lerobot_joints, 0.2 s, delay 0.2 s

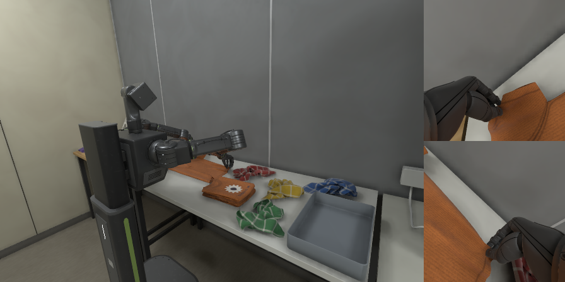R joints 95 33 -115 100 38 -57 92, 606 -108 31, 16 0 -99, 99 1 16, 0, tips 13 31 105, 18 44 106, 4 44 105, -11 38 102, -24 40 92. L joints 100 41 -118 84 53 -42 71, 677 239 65, 16 1 -99, -98 -7 -16, 0, tips 12 -31 105, 19 -43 106, 3 -42 106, -11 -38 102, -23 -40 91. Torso joints 612. Base. Camera -412 -874 547, 73 64 -25, 65 -76 -6
{"right_j1.pos": 95.3, "right_j2.pos": 33.0, "right_j3.pos": -115.5, "right_j4.pos": 99.9, "right_j5.pos": 38.4, "right_j6.pos": -56.7, "right_j7.pos": 91.5, "right_grip.pos": 0, "right_thumb_x.pos": 12.6, "right_thumb_y.pos": 30.7, "right_thumb_z.pos": 104.7, "right_index_x.pos": 17.9, "right_index_y.pos": 43.5, "right_index_z.pos": 105.8, "right_middle_x.pos": 3.5, "right_middle_y.pos": 43.6, "right_middle_z.pos": 105.4, "right_ring_x.pos": -10.7, "right_ring_y.pos": 38.1, "right_ring_z.pos": 102.4, "right_little_x.pos": -23.6, "right_little_y.pos": 39.7, "right_little_z.pos": 92.0, "left_j1.pos": 99.7, "left_j2.pos": 41.3, "left_j3.pos": -117.7, "left_j4.pos": 83.6, "left_j5.pos": 53.3, "left_j6.pos": -42.3, "left_j7.pos": 70.6, "left_grip.pos": 0, "left_thumb_x.pos": 12.1, "left_thumb_y.pos": -31.4, "left_thumb_z.pos": 104.9, "left_index_x.pos": 19.0, "left_index_y.pos": -43.0, "left_index_z.pos": 105.8, "left_middle_x.pos": 3.0, "left_middle_y.pos": -42.0, "left_middle_z.pos": 105.7, "left_ring_x.pos": -10.7, "left_ring_y.pos": -38.2, "left_ring_z.pos": 102.4, "left_little_x.pos": -23.4, "left_little_y.pos": -39.8, "left_little_z.pos": 91.3, "t1.pos": 612.3, "forward.pos": 0.0, "left.pos": 0.0, "turn_left.pos": 0.0}

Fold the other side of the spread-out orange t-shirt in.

{"right_j1.pos": 94.5, "right_j2.pos": 35.0, "right_j3.pos": -116.1, "right_j4.pos": 106.4, "right_j5.pos": 25.3, "right_j6.pos": -61.6, "right_j7.pos": 100.0, "right_grip.pos": 0, "right_thumb_x.pos": 14.3, "right_thumb_y.pos": 48.3, "right_thumb_z.pos": 97.9, "right_index_x.pos": 16.8, "right_index_y.pos": 33.7, "right_index_z.pos": 101.9, "right_middle_x.pos": 3.4, "right_middle_y.pos": 39.1, "right_middle_z.pos": 102.7, "right_ring_x.pos": -10.6, "right_ring_y.pos": 38.0, "right_ring_z.pos": 102.4, "right_little_x.pos": -23.6, "right_little_y.pos": 39.6, "right_little_z.pos": 92.0, "left_j1.pos": 104.3, "left_j2.pos": 51.6, "left_j3.pos": -116.7, "left_j4.pos": 102.4, "left_j5.pos": 40.4, "left_j6.pos": -48.2, "left_j7.pos": 79.5, "left_grip.pos": 0, "left_thumb_x.pos": 14.1, "left_thumb_y.pos": -49.5, "left_thumb_z.pos": 97.7, "left_index_x.pos": 16.9, "left_index_y.pos": -32.6, "left_index_z.pos": 101.5, "left_middle_x.pos": 3.7, "left_middle_y.pos": -36.4, "left_middle_z.pos": 102.8, "left_ring_x.pos": -10.7, "left_ring_y.pos": -38.6, "left_ring_z.pos": 102.3, "left_little_x.pos": -23.4, "left_little_y.pos": -39.8, "left_little_z.pos": 91.3, "t1.pos": 612.5, "forward.pos": -0.2, "left.pos": 0.2, "turn_left.pos": 0.0}
